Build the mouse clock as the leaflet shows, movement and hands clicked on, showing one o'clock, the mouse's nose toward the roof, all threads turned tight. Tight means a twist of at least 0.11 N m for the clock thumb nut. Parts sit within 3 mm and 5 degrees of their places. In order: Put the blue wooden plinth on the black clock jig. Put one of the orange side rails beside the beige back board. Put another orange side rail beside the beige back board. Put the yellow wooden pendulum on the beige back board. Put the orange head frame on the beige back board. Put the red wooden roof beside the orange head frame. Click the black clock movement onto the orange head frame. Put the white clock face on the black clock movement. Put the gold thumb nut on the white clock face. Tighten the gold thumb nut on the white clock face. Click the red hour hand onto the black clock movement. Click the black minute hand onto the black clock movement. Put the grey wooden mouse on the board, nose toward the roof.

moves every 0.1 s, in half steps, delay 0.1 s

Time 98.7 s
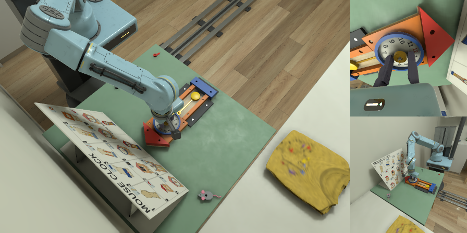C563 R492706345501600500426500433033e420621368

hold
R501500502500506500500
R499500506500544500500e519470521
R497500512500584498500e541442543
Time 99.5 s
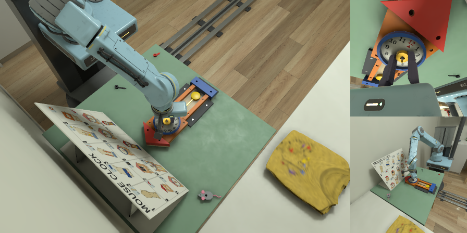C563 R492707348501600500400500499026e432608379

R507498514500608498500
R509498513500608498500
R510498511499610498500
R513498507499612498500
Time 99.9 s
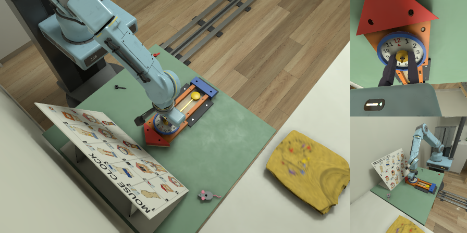C563 R493707350500600500430500572026e438604385

R513500505500610498500
R514500503500614498500
R514498501500614498500
R513498497500612500500
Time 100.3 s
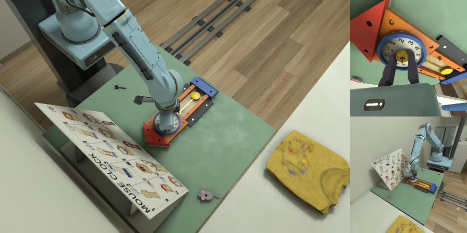C563 R496707351501600500507500600026e446602391

R514498495500610500500
R512498495500610498500
R508498492500612498500
R506498491500612500500
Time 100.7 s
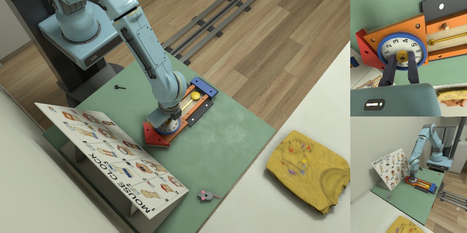C563 R498707350501600500579500561026e453603396

R504498491500614498500
R502498490500612498500
R498500491502610499500
R498500491502612499500
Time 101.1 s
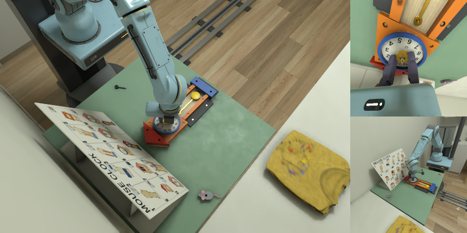C563 R498707347501600499598499482026e460605401

R495500495502610499500
R493500496500610498500
R490500498500614498500
R490500500502612499500
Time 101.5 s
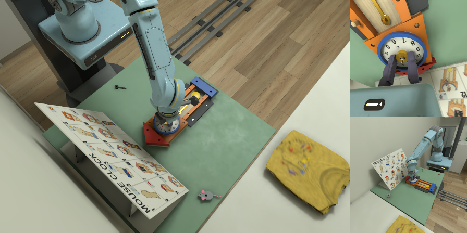C563 R497707345501600499553499415026e467607405

R491500504502612499500
R490500506502612500500
R492500508502612500500
R493500511502610499500
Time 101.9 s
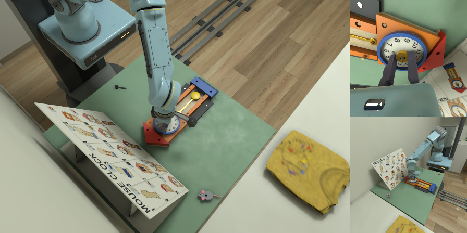C563 R494707344500600499471499404026e473611410

R495500511500580498500
R500500508502534499500
hold
hold
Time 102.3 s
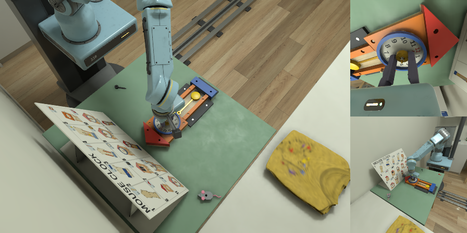C563 R493707345501600499425500434025e478614415

R498500501502498499510
R497500497502492499508
R499500494502452500500
R506500491500410500500
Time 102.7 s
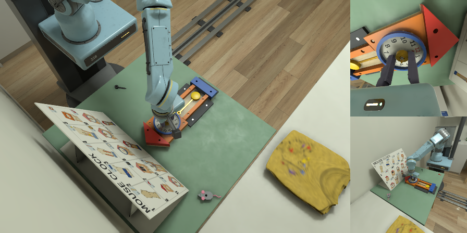C563 R493707345501600499426500433034e478614414

R513498491498390500500
R514498495500388500500
R515500498500390502500
R516500500498390500500
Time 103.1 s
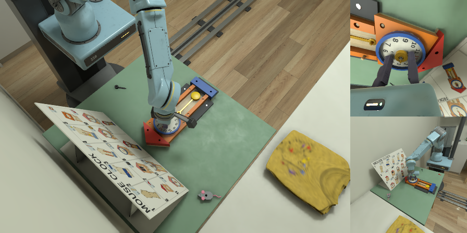C563 R495707344501600500491500400034e471610408

R515500506500390500500
R512500509500386502500
R512500511500390502500
R509500513500390500500
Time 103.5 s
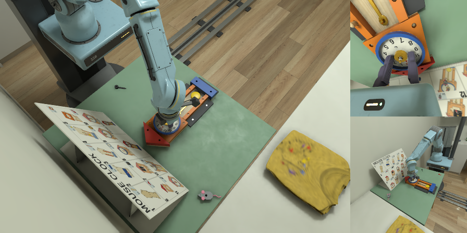C563 R498707344501600500569499427034e466608404

R505498514500388500500
R502498517498390500500
R500500516498388500500
R494502515500390502500e465490477
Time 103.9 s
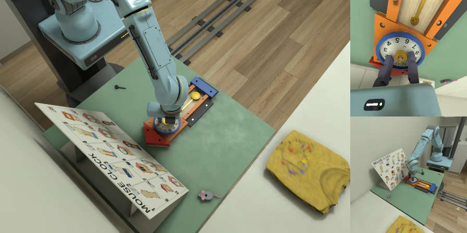C563 R500707348501600500600499502034e459605400

R492500515500388502500
R491500512500388502500
R487500509500390502500
R484502506500388500500
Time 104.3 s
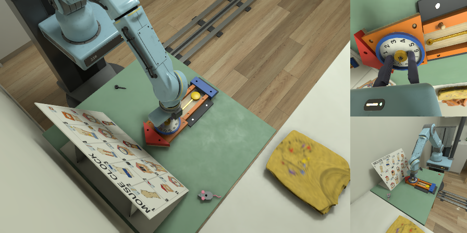C563 R498707351501600500566500575034e452603395

R484500504500390500500
R484500500500390502500
R484500498500392502500
R485500494500388500500
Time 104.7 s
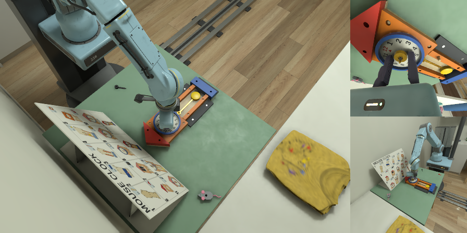C563 R495707352500600500488500599034e444602390

R488500491500390500500
R488502489500392500500
R491502487500396502500
R493500486500394502500
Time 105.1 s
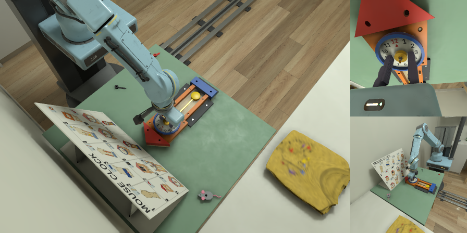C563 R492707350501600500419501559034e437604384

R498500485500394502500e455534456
R500502484500388500500e439554440
R502500482500392500500e439564438
R506500485500396502500e452570445
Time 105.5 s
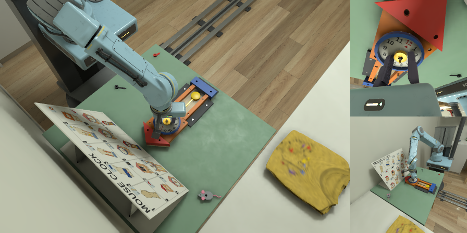C563 R491707347501600499402501482034e427611375

R505500489500426502500e470554464
R503502495500466500500
R502498500500492500500
R500500500
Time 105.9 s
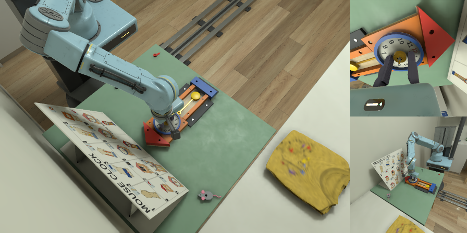C563 R492707345501600499425500434034e420621367

R500502500500502500466
R501500502
R506500508500500500500
R505498505
